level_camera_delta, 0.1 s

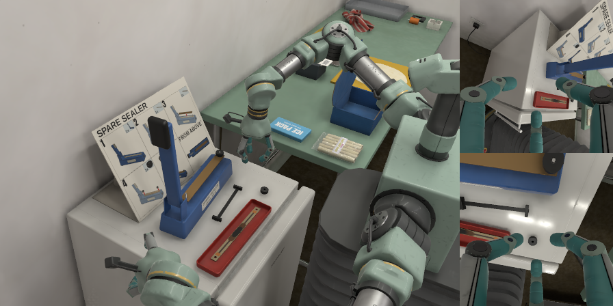R 121 838 1126, 0 100 0, 73 0 68, 44, tips 0 -30 147, 26 15 146, -26 15 147. L -113 746 607, -24 65 72, -26 -76 59, 63, tips 0 40 146, 34 -20 147, -34 -20 147. Base. Camera 968, 4 59 80, 100 -6 0

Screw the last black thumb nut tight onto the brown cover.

R528512486500430500500t500500500i500500500m500500500 L500500500500500500501t500500500i500500500m500500500 B500500500
